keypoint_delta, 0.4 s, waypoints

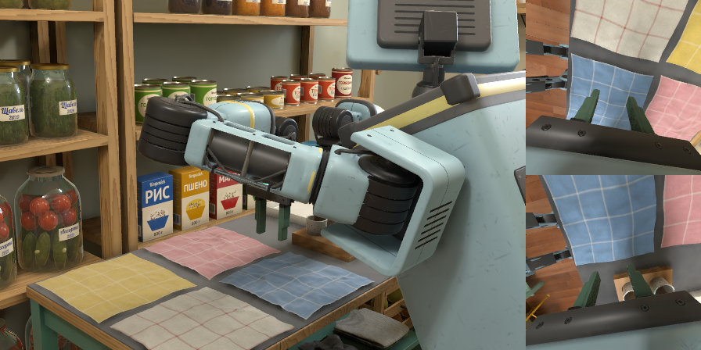R 162 430 1348, 0 100 -1, -76 0 65, 49. L 30 430 1207, -1 100 0, -75 -1 66, 49. Base. Camera 575, 1 25 97, 100 -3 0

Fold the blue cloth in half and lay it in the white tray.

R500500500 L506500506500500500499499499 B500508500
